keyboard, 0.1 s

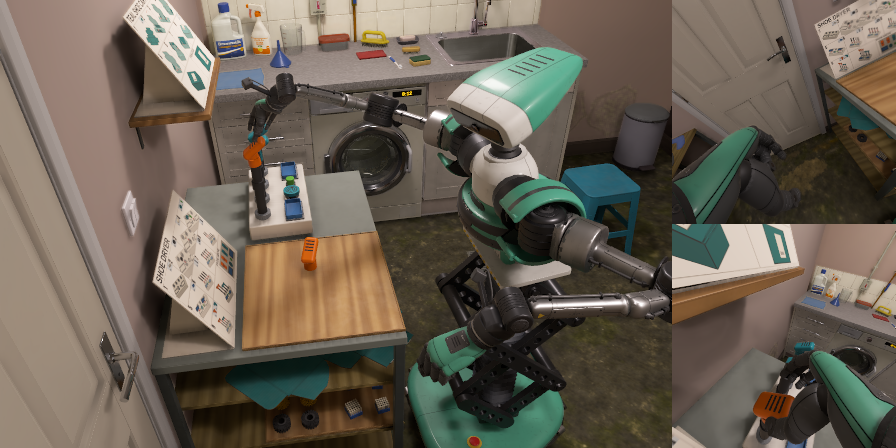R -293 744 1536, -43 90 -10, -24 -1 97, 59, tips 16 10 124, 22 84 126, 4 85 125, -12 81 122, -27 84 110. L 156 888 729, -4 98 20, 98 0 20, 29, tips 15 -16 125, 15 -77 126, 7 -44 74, -10 -41 66, -21 -39 59. Base. Camera 1118, -3 58 81, 100 6 0

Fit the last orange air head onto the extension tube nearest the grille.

R> d18 r4 s5 k1 q4 thumb -1 1 0
